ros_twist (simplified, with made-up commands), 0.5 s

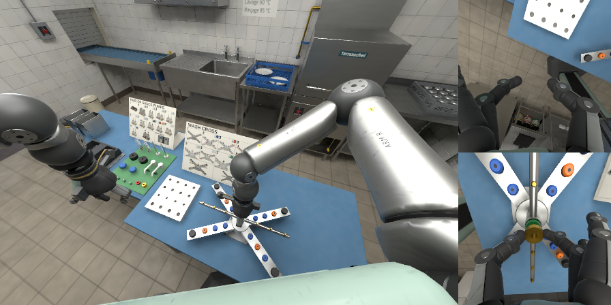R 363 -86 161, 5 -3 -100, 93 -37 6, 23, tips 0 -22 145, 23 81 144, 0 19 146, -23 78 145. L 391 320 334, 2 9 -100, -18 -98 -9, 38, tips 0 29 145, 23 -102 129, 0 -27 146, -23 -102 130. Base. Head -7 47. Camera 134 -7 779, 68 -8 -73, -12 -99 0

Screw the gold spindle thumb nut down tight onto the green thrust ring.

right_twist: {linear: {x: 0.000, y: -0.001, z: -0.010}, angular: {x: -0.01, y: -0.01, z: -1.12}}
right_gripper: {position: 0.008}
right_thumb: {thumb_x: 0.000, thumb_y: 0.009, thumb_z: -0.003}
right_index: {index_x: 0.000, index_y: 0.000, index_z: 0.000}
right_middle: {middle_x: 0.000, middle_y: -0.011, middle_z: -0.005}
right_ring: {ring_x: 0.000, ring_y: 0.000, ring_z: 0.000}
left_twist: {linear: {x: 0.000, y: 0.000, z: 0.000}, angular: {x: 0.00, y: 0.00, z: 0.00}}
left_gripper: {position: 0.038}
left_thumb: {thumb_x: 0.000, thumb_y: 0.000, thumb_z: 0.000}
left_index: {index_x: 0.000, index_y: 0.000, index_z: 0.000}
left_middle: {middle_x: 0.000, middle_y: 0.000, middle_z: 0.000}
left_ring: {ring_x: 0.000, ring_y: 0.000, ring_z: 0.000}
cmd_vel: {linear: {x: 0.000, y: 0.000}, angular: {z: 0.000}}
head: {pan: 0.00, tilt: 0.00}
